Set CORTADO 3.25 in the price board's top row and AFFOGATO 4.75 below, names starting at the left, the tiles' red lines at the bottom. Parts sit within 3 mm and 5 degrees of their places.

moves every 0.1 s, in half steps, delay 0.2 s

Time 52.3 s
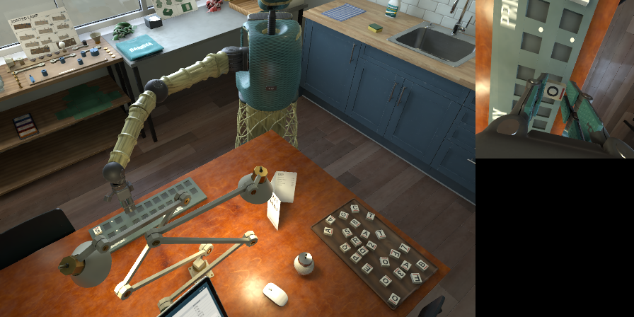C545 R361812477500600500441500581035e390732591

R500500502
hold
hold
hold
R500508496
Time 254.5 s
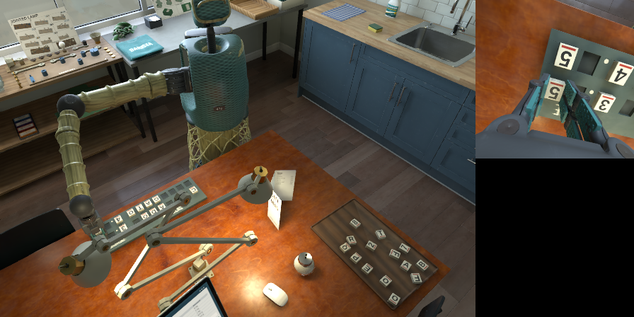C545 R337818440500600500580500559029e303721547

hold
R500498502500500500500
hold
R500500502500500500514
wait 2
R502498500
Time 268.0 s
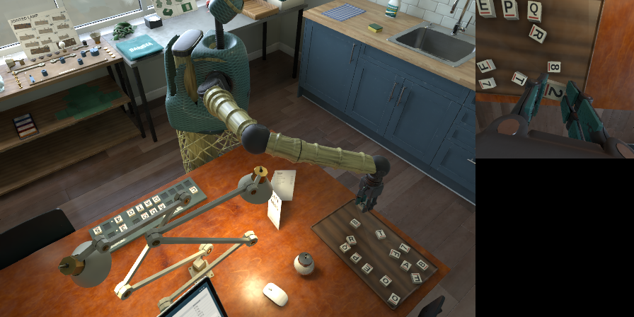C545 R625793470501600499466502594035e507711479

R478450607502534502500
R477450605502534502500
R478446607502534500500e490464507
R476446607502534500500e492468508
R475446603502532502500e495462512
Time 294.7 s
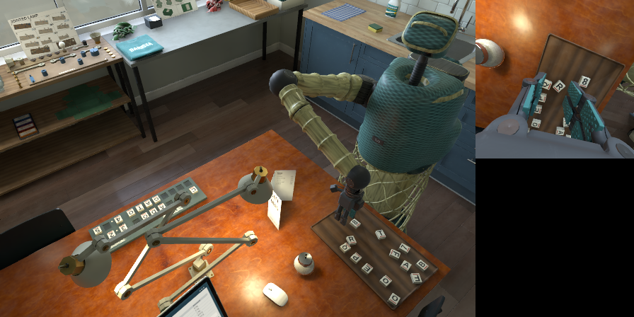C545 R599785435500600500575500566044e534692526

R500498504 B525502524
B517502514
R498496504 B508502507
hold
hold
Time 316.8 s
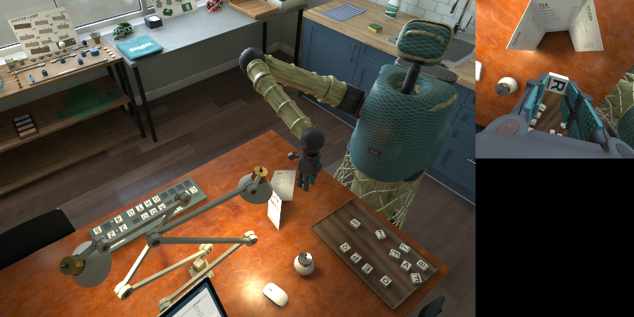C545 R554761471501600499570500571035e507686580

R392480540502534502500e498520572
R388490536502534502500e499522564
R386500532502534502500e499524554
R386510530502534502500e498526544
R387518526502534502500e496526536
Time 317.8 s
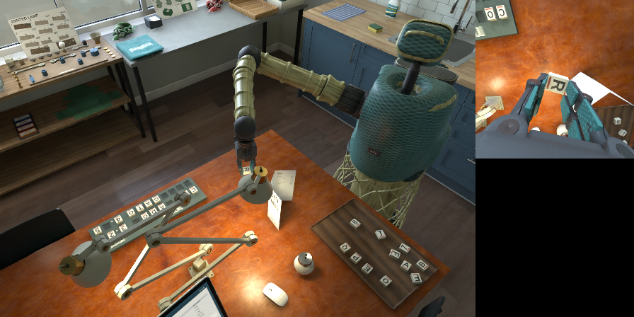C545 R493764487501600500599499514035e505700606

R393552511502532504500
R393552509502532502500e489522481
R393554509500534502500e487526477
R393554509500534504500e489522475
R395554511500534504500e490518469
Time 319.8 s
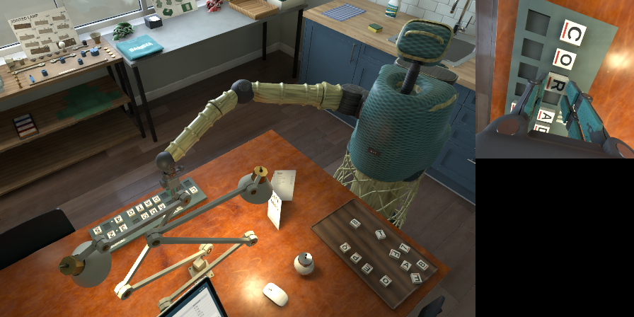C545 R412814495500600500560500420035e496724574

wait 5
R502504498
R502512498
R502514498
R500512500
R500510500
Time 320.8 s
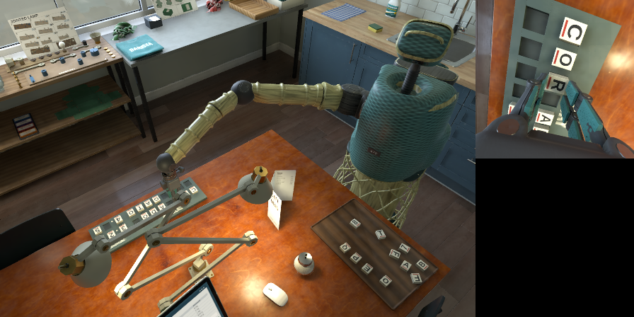C545 R412817494500600500560500420035e496725573

R502510500e498512502
hold
hold
hold
R502500500500500500510
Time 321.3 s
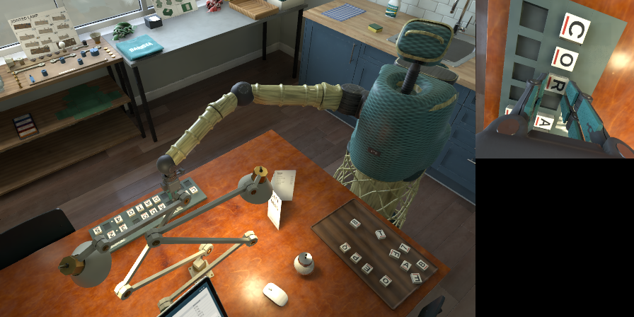C545 R412819494500600500560500420035e496727573

R502500500500500500508
hold
hold
R500492498
R500482500
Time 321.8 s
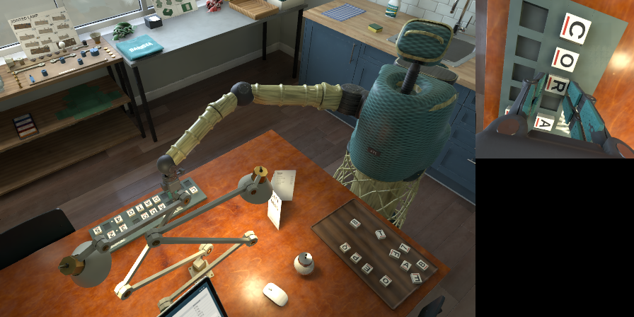C545 R412819495500600500560500420043e496727574

R508470500500496500500
R520456499500490500500
R534444496500482500500
R548434494500474500500e506464542
R564428493500468500500e507462550
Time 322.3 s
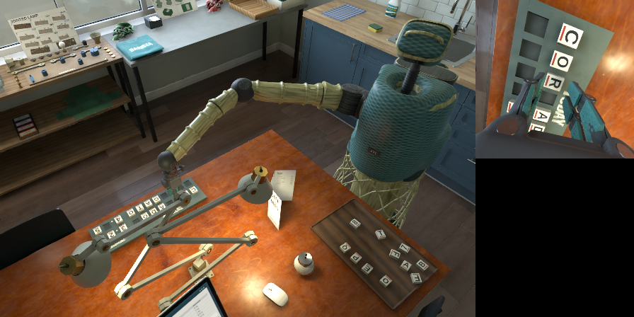C545 R416810494500600500566500425043e497721578

R578422494500468498500e511458555
R590420493500468498500e513456555
R599422491502468498500e515460553
R601428489502468498500e514470547
R603434489500468498500
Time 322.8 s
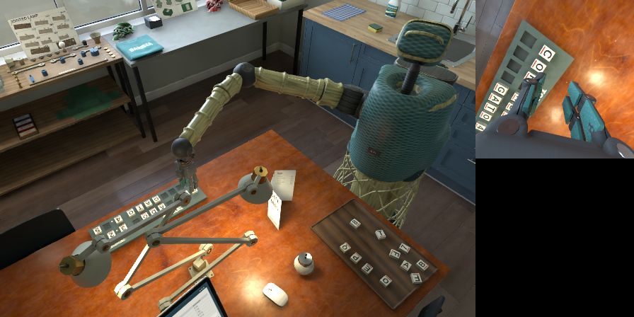C545 R438789492499600500586501448043e500709593

R605438489500468498500
R607440489500468496500
R611444486502468496500e511480523
R611448486502468498500e509484518
R611452488500468498500e509482514
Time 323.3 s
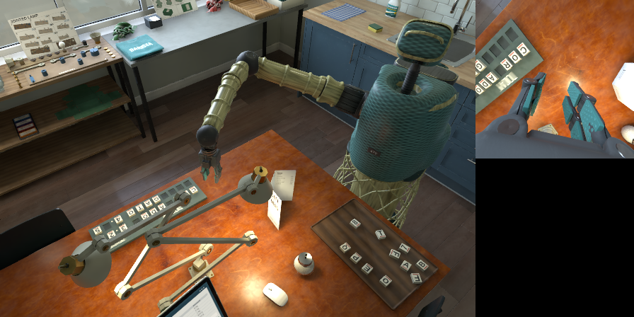C545 R467772490499600499597501477043e504702603

R613454486500468496500e508482508
R615456484502468496500e506480500
R617462482502468498500e506478494
R619466482500468498500e507478490
R619472482500468498500e505478482
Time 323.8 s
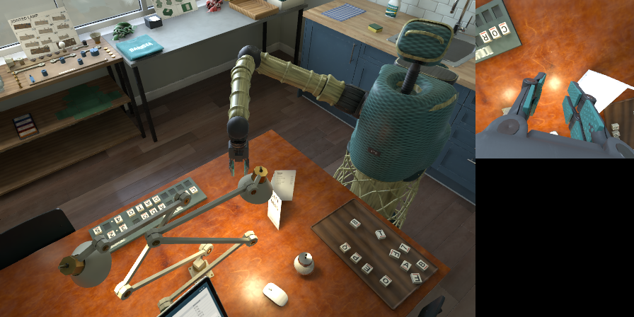C545 R498760486499600500600501507043e506697605

R619480478500468498500e503476472
R619490474500468496500e504474464
R620500472500466496500e502474454
R620512472500466498500e501476444
R618524470500468498500e501480432
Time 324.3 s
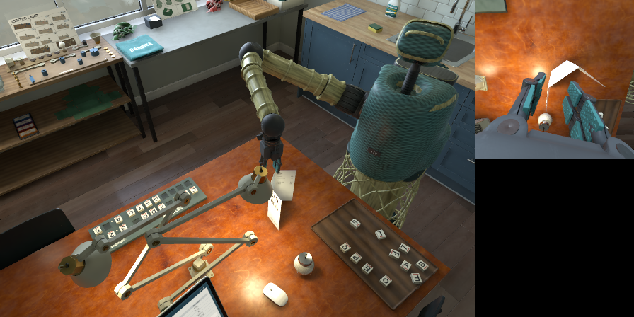C545 R531756480499600499593501538043e507689597

R614536466500468498500e500484424
R610544464500468498500e500488416
R608550463500468498500e503492408
R608552463500468498500e503496402
R606554465500468498500e507500396
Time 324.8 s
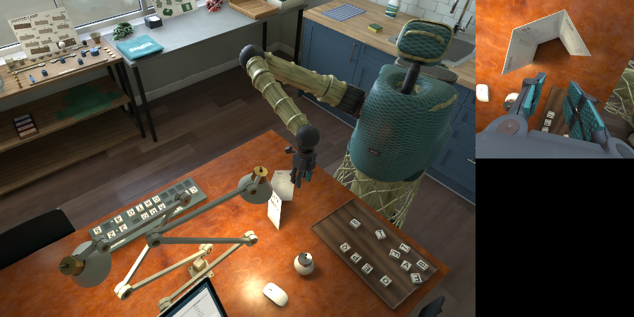C545 R561766471499600500577501564043e508684575

R606554465500468496500e514502393
R608554463498468496500e518504389
R608552463498468498500e524508383
R608550465500468498500e530512379
R610550466500468498500e536516378
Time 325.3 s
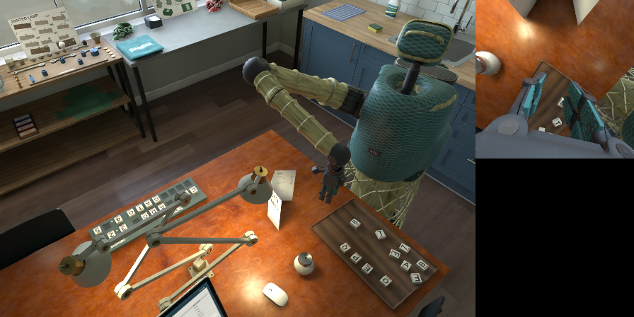C545 R590781462499600500554500584043e513684544

R610550468498468498500e544518378
R610554468498468498500e550524380
R608554467498466498500e556530383
R606556467498466498500e562536385
R606558467500468498500e564540389
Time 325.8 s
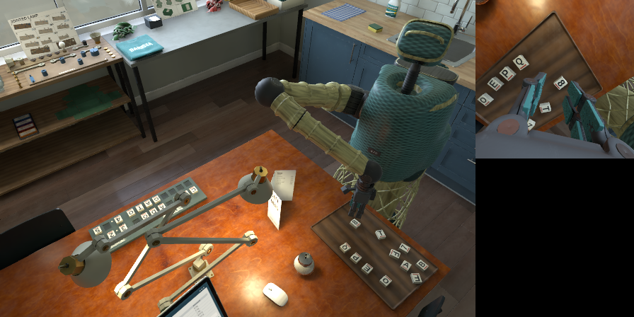C545 R619795453499600500525500597043e526689511

R598560473500468498500e565546399
R579558478498468498500e558544419
R559550483498470498500e543538440
R541542488498474498500e530534457
R526532493498478498500e519528473
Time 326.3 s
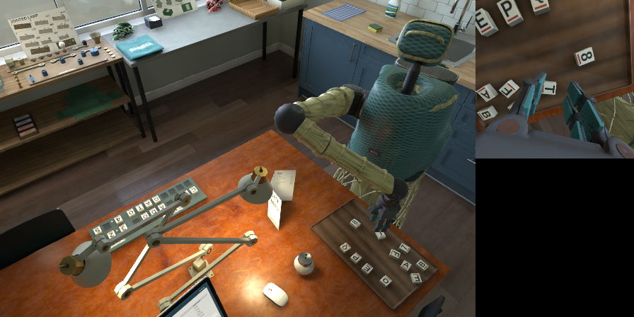C545 R642810446499600500495500600043e542700486

R510522495498484500500e509518486
R504514498500492500500
R502508500
R500504500
hold
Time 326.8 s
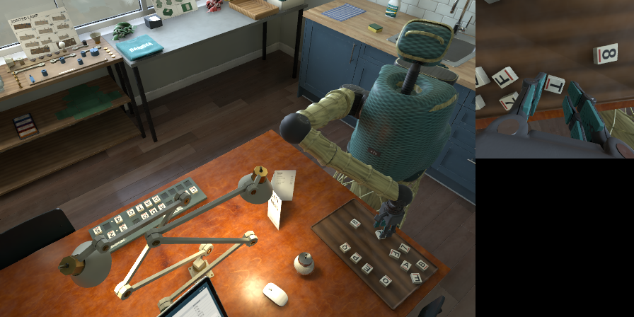C545 R645816445500600500483500599043e545704482

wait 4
R498502500
hold
hold
hold
R500508500
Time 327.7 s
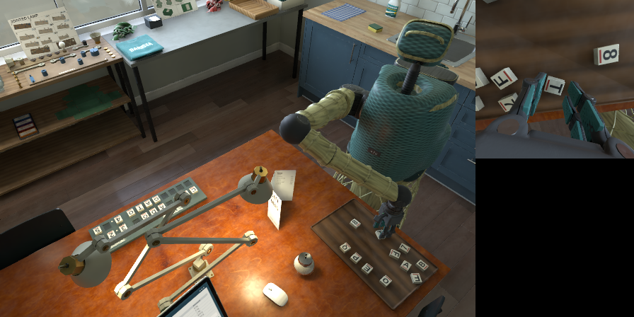C545 R645816445500600500483500599043e545704482

R500516498
R500518498
R500516500
R500512500
R500508500
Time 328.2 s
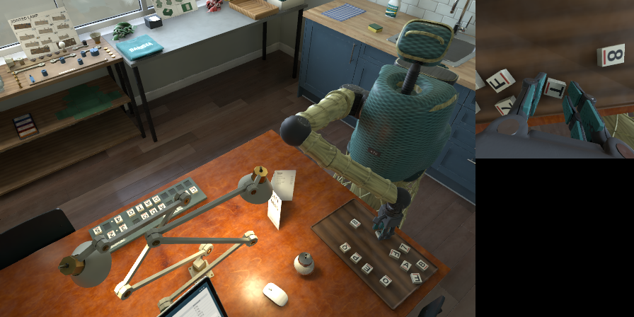C545 R645820445500600500483500599043e546706481

hold
hold
hold
R502500500500500500479
hold
R500500500
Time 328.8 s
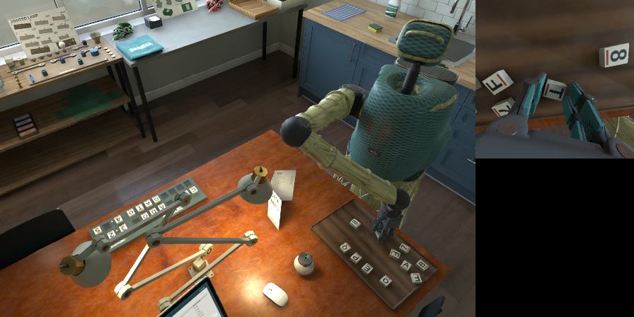C545 R645821445500600500483500599043e546707480

hold
R500494500e494500504
R500484500e494496506
R498470502500504500500e493484512
R492458504500510500500e489472519
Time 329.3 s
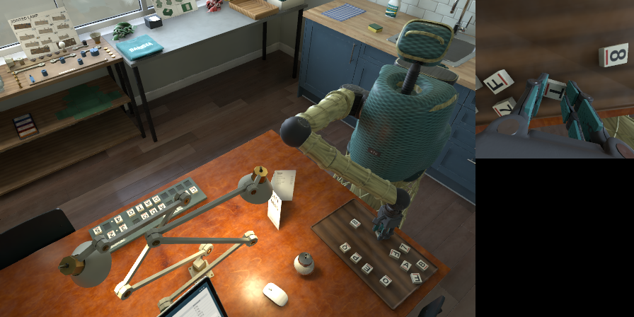C545 R645819445500600500483500599035e545706481

R480444509500518500500e478464533
R463434514500526500500e465456550
R445428521500530500500e456450568
R431422526502530500500e446448585
R420420530502530500500e441452597
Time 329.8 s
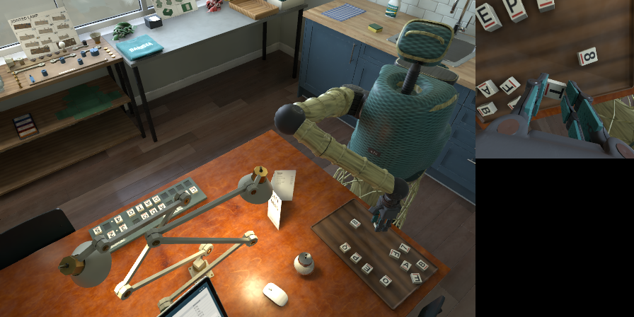C545 R637803448500600499502501600035e538695493

R414424532502530500500e443456605
R410430533502530500500e446462611
R408436535502532502500e450466614
R404438535502532502500e454474616
R402442535502530500500e458480620
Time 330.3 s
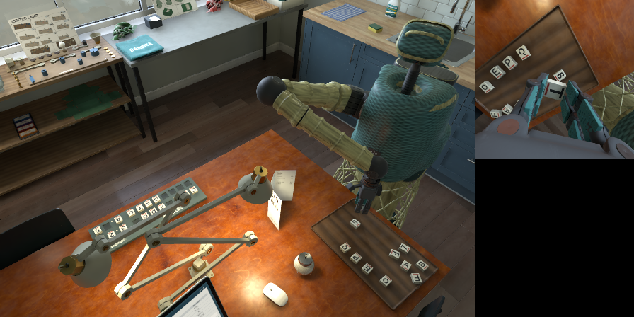C545 R613783457500600499531501595035e522684523

R400446535502530500500e462488620
R398448535502530502500e468494619
R398452535502530502500e472498617
R396456535502532502500e478502613
R392458535502532502500e482506609
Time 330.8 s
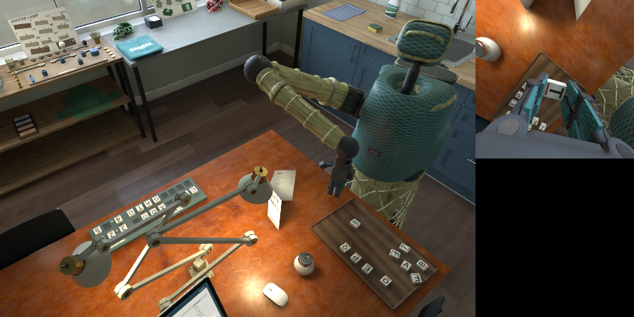C545 R586768467501600499557500582035e511682557

R392462535502530502500e487512603
R390468532502530502500e489516596
R388472530502530502500e493518588
R386478530502532502500e496520580
R384484528500532502500e496526572
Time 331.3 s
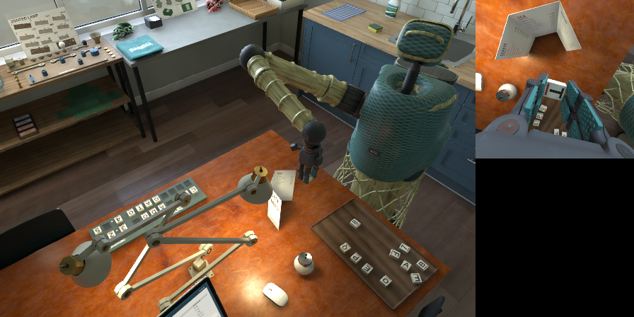C545 R556758477501600500579500562035e507686586

R385490526500530502500e497528564
R383500524502530502500e497528552
R383508522502530502500e496530542
R383516518502532502500
R383524516502532502500
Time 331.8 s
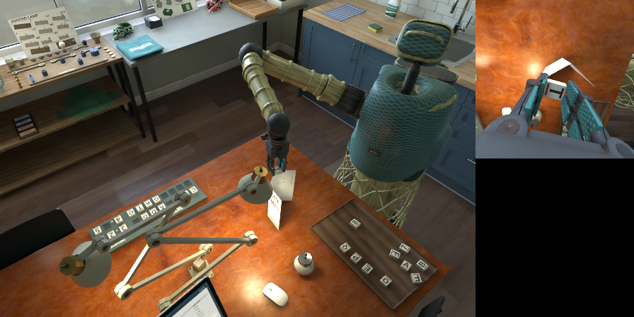C545 R524756484501600499593499536035e506694603

R385530512500530502500
R385536510500530504500e493526510
R387542510502530504500e490530501
R387546508502532502500
R390548504500532502500
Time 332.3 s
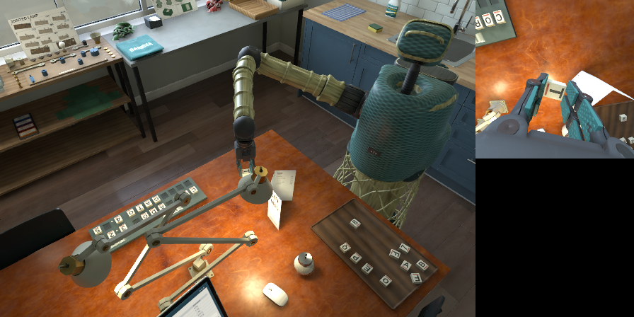C545 R492764488501600500600499507035e505701607

R392550502500530504500
R392550504500530504500
R390548502500530502500e487522471
R390550504500530502500e486524463
R392552504500532504500e486524459
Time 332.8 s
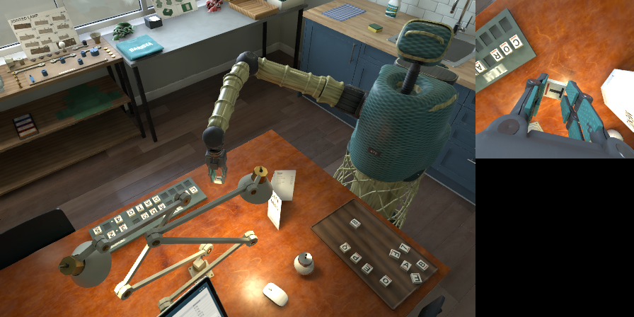C545 R462777489501600500597499478035e502706601

R392550502500532504500
R394550503502530504500
R394554501502530504500
R394558501500530504500e487538437
R398560503500530504500e487548433
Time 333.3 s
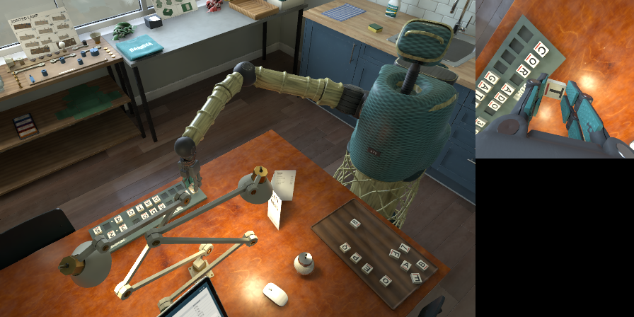C545 R432792490501600500587499450035e499712586

R408562503500530504500
R426558500500530504500
R444550499502530504500
R462544498502526502500
R476536497500520502500
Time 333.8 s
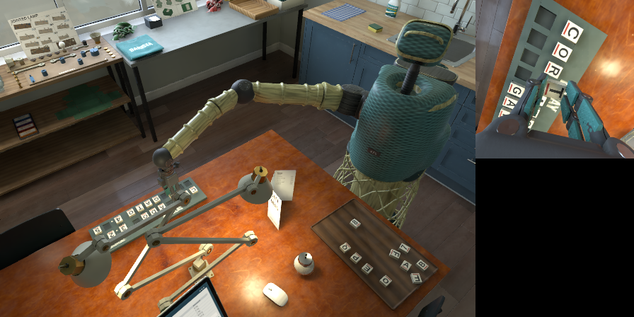C545 R409807490501600500569499427035e496724569

R488526499500514502500
R496514500500508502500
R500508498
R502504498
hold
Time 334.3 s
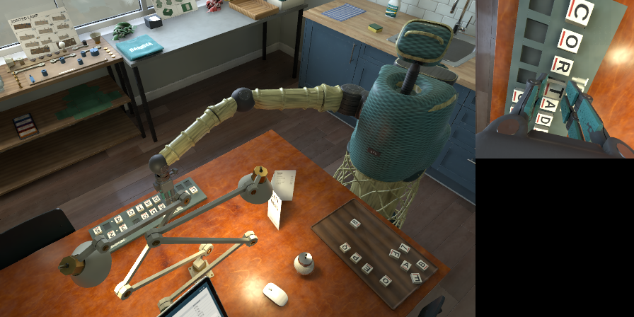C545 R406814490500600500560500420035e496729564

R500500500
hold
hold
hold
hold
hold
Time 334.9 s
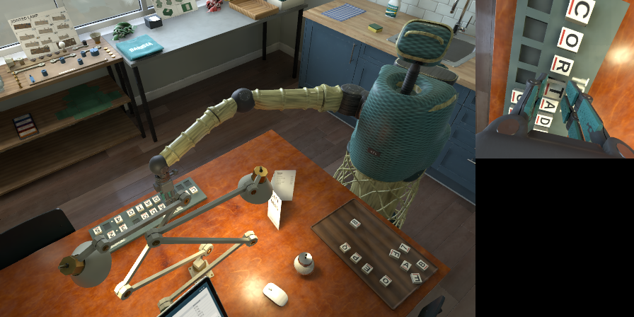C545 R406815490500600500560500420035e496729563

R502496500
hold
R502496500
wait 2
R502506500
R502512498
R500514498
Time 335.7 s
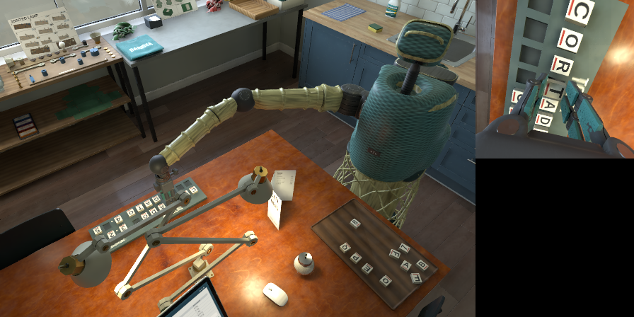C545 R406814490500600500560500420035e496729564

R500514500
R502512500
R502510500
hold
hold
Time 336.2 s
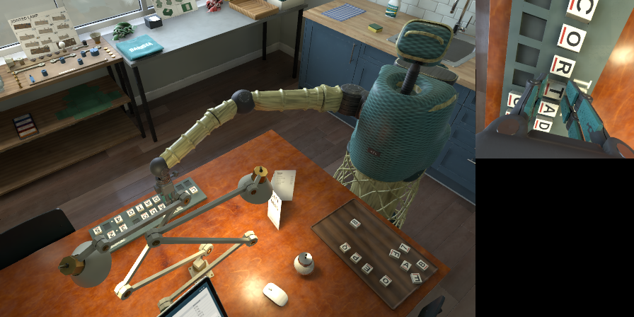C545 R406818490500600500560500420035e496731563

hold
R502500500500500500510
R502500500500500500508
hold
hold
R502492498
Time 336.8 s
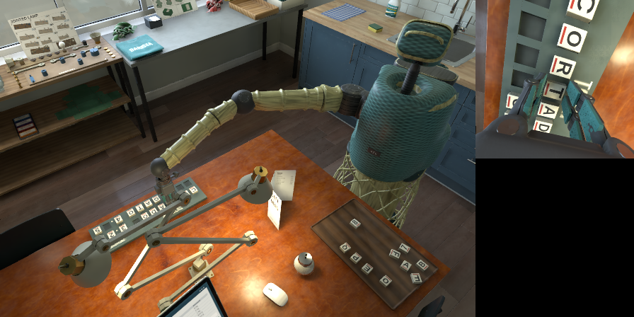C545 R406819490500600499560499420044e496731563

R502482498
R506468500500498500500e499488514
R516456501500494500500e499476524
R532442500500488500500e500462538
R548428498500484500500
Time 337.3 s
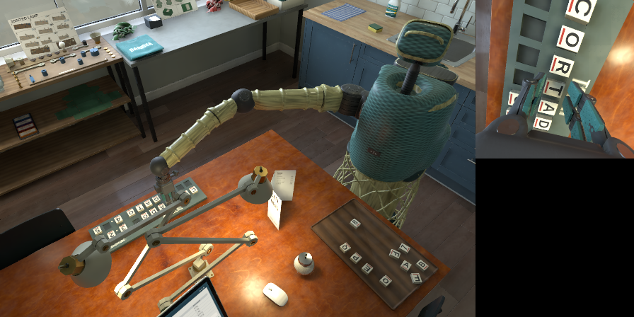C545 R407814490500600499561499421044e496727566

R562420501500482500500
R578414502500482500500
R590414501500480498500e510450571
R596418499500480498500e512460569
R600426499502482498500e515462561
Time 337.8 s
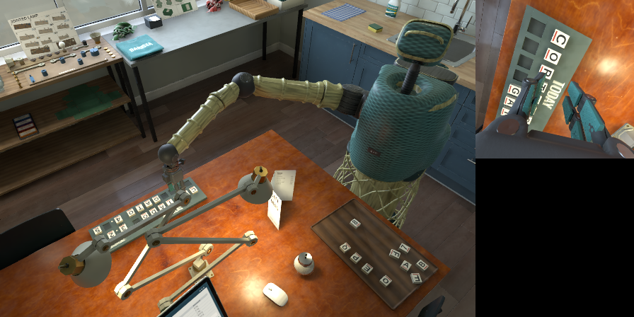C545 R423794490499600499573500431044e498712584

R604430499502482496500e515466553
R606432497500480496500e516468549
R608438498500480498500e514474545
R612442496502482498500e512478535
R614448494502482496500e513480529
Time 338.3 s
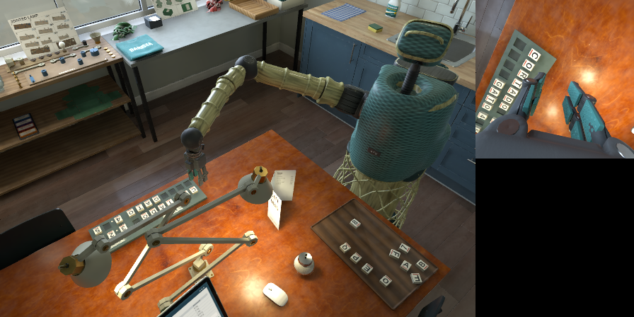C545 R451774490499600499584501446044e503703600

R617452490500480496500e511482523
R617456490500480498500e511480519
R619460488500480498500e510480509
R621466484502482496500e508478500
R623474480502482496500e506476492
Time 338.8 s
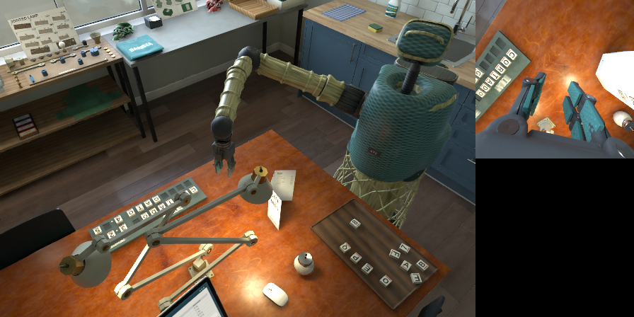C545 R483761489499600499593501462044e506698607

R623480478500480498500e505478484
R623488474500480498500e503478474
R622496470500480498500e502476462
R620504466500480496500e502474452
R622512464500482496500e503472442
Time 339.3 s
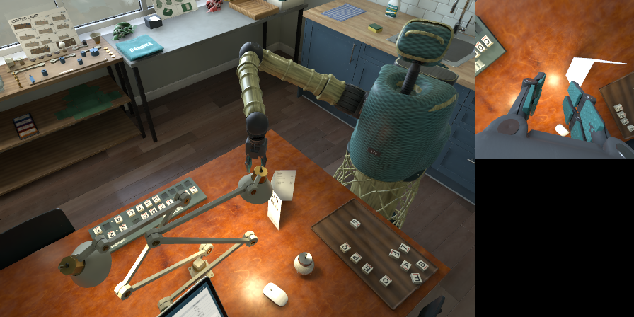C545 R516756483499600500598501480044e507691601

R620518460500482498500e502474430
R616526456500480498500e502476420
R615532454500480498500e507476412
R613534452500482498500e507480406
R611538450500480498500e509484396
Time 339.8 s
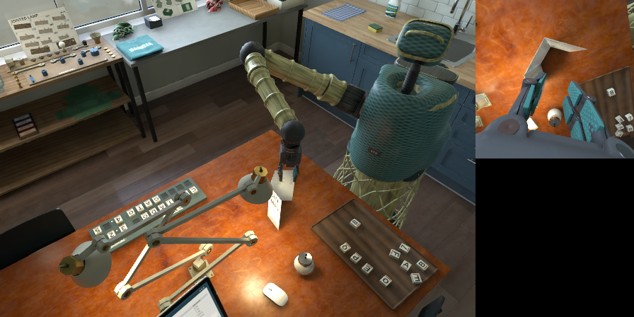C545 R548761473499600500600501498044e509683581

R607542447500480498500e516486389
R607544445498480498500e520492385
R607544443498480498500e524498383
R605544443500482498500e530502377
R603544441500482498500e536506378
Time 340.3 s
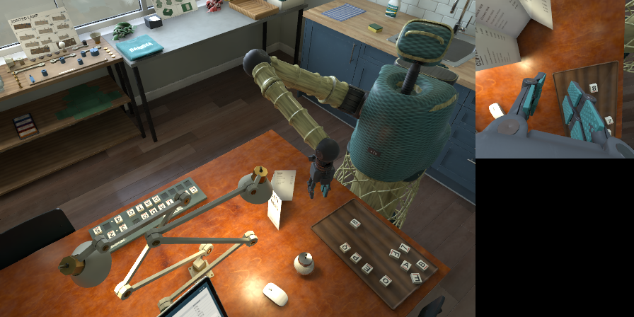C545 R577771459499600500599501516044e514679550

R603544439498480498500e542510378
R605544439498480498500e548516380
R603542439498480498500e554520383
R603544439498480498500e558524387
R603544437498482498500e564528389
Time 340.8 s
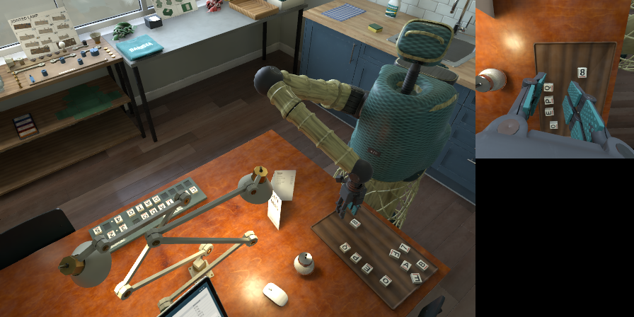C545 R605783443499600500594501534044e527682516

R603544437498482498500e568532393
R603544437498480498500e571536400
R601544437498480498500e575540404
R599548437498480498500e579544408
R597552437498482500500e581548414
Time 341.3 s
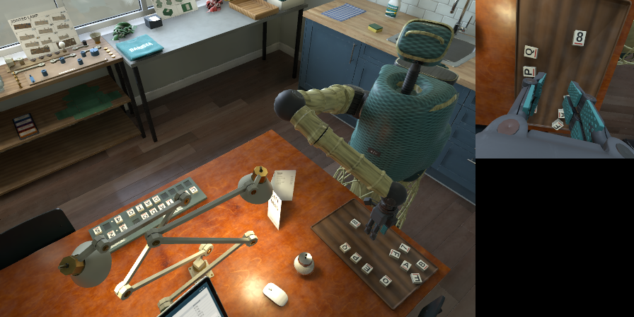C545 R633795426500600500586500551044e546690487

R589554442498482500500e574552426
R575552452498480498500e565550439
R556546463498482498500e550542455
R537540474498484500500e536536468
R523530483498488500500
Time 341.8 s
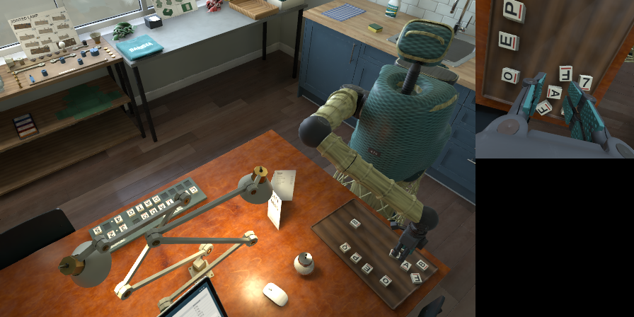C545 R656809411500600500576500565044e565703468

R510522493498492498500
R504514498498494498500
R502508500500498500500
hold
hold
